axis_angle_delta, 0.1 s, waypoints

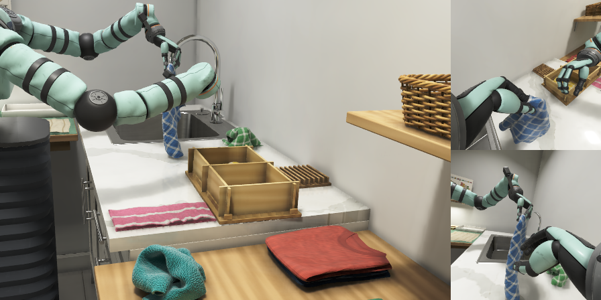R 503 -103 212, -36 64 -68, 50 74 44, 25, tips 13 21 105, 18 59 106, 4 57 105. L 518 35 275, -23 -50 -83, -96 24 13, 0, tips 12 -34 106, 17 -44 106, 4 -42 105. Base. Camera 167 -1450 443, 33 90 -27, 94 -34 3

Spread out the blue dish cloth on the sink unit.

right position: 0.1 -0.8 -0.5; rotation: 0.42 0.70 -0.57 8.0; gripper: 2.4; thumb: 0.0 0.0 0.0; index: 0.0 -0.1 0.0; middle: 0.0 0.0 0.0
left position: 0.5 -0.4 1.9; rotation: 0.79 -0.55 0.26 9.6; thumb: 0.2 -1.7 -0.6; index: -0.1 1.1 -0.4; middle: 0.0 0.4 -0.2
base: 0.0 0.0 0.0
